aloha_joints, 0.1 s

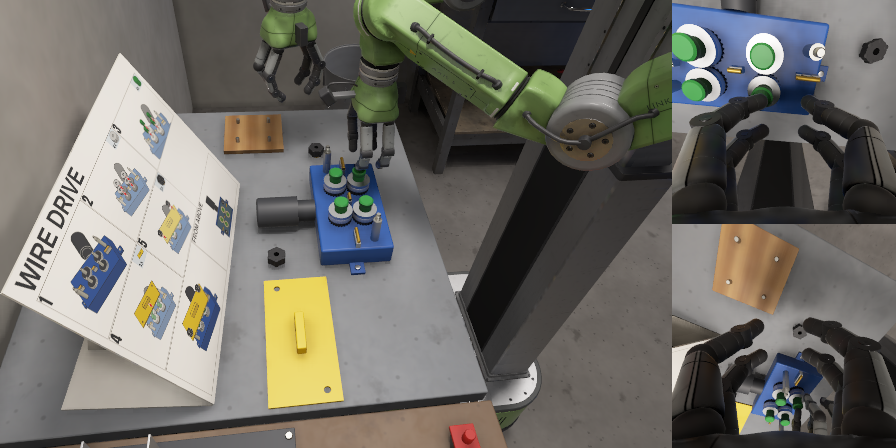R joints -8 -30 85 54 126 140 -70, 453 -144 141, 0 0 -100, -91 -41 0, 38, tips 19 -27 146, 18 27 146, -18 28 147, -18 -27 147. L joints -38 -41 74 75 128 137 -99, 329 6 98, 1 0 -100, 8 -100 0, 33, tips 19 24 146, 18 -24 146, -18 -24 147, -18 24 147. Torso joints 813. Base. Camera 498 650 635, -13 -66 -74, -99 13 6
[-0.664, -0.720, 1.286, 1.317, 2.229, 2.393, -1.735, 0.26, 0.019, 0.024, 0.146, 0.018, -0.024, 0.146, -0.018, -0.024, 0.147, -0.018, 0.024, 0.147, -0.142, -0.520, 1.486, 0.938, 2.201, 2.446, -1.227, 0.30, 0.019, -0.027, 0.146, 0.018, 0.027, 0.146, -0.018, 0.028, 0.147, -0.018, -0.027, 0.147, 0.813, 0.000, 0.000, 0.000]

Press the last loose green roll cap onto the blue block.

[-0.660, -0.702, 1.248, 1.316, 2.256, 2.361, -1.715, 0.26, 0.019, 0.024, 0.147, 0.018, -0.025, 0.147, -0.018, -0.024, 0.147, -0.018, 0.024, 0.147, -0.140, -0.513, 1.483, 0.932, 2.202, 2.445, -1.228, 0.31, 0.019, -0.027, 0.146, 0.018, 0.028, 0.146, -0.018, 0.028, 0.147, -0.018, -0.028, 0.146, 0.813, 0.000, 0.000, 0.000]
